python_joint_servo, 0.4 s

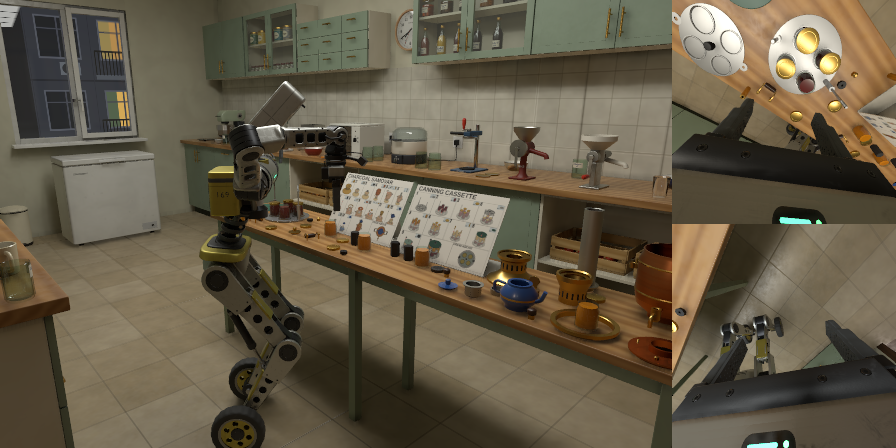R joints -6 122 24 115 126 -89 34, 335 -322 300, 0 0 -100, 0 -100 0, 110. L joints 43 122 -56 42 -69 107 -6, 30 735 307, -4 -10 -99, 91 -42 0, 81. Torso joints 325. Base. Camera 299 -1813 616, 2 97 -25, 100 -3 -1
right.servo_j([-0.110, 2.136, 0.414, 2.014, 2.192, -1.556, 0.590])
right.gripper.move(0.110)
left.servo_j([0.742, 2.122, -0.975, 0.726, -1.201, 1.874, -0.099])
left.gripper.move(0.081)
torso.move(0.325)
base.move(0.000, 0.000, 0.000)

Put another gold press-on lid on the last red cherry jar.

right.servo_j([-0.110, 2.134, 0.412, 2.013, 2.191, -1.557, 0.588])
left.servo_j([0.741, 2.122, -0.973, 0.728, -1.200, 1.874, -0.098])
base.move(0.000, 0.000, -0.070)
